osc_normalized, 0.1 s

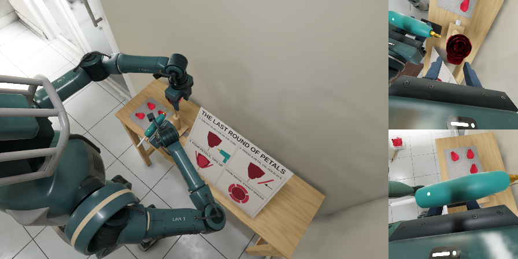R 385 -11 151, 16 60 -78, 98 -1 19, 44. L 509 -54 275, 0 -1 -100, 100 7 0, 50. Base. Camera 141 -444 1062, 35 31 -89, 65 -76 -1

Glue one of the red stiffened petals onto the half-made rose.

[0.000, 0.000, 0.000, 0.000, 0.000, 0.000, 0.22, -0.013, 0.022, 0.082, 0.000, -0.034, -0.005, 0.08, 0.000, 0.000, 0.000]
